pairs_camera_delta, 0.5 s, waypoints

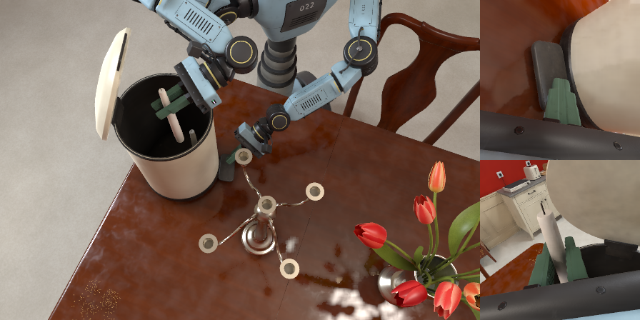R -171 -109 830, -84 53 6, -48 -81 34, 15. L -32 -1 1258, -72 63 31, -70 -60 -39, 0. Camera 1190, 0 -38 -92

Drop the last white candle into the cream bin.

R: position x=-1 y=+6 z=+11 rotation rx=+0.3 ry=+0.3 rz=-0.2 grip=-15 | L: position x=+1 y=+4 z=+10 rotation rx=+0.7 ry=+1.0 rz=-0.7 grip=+1
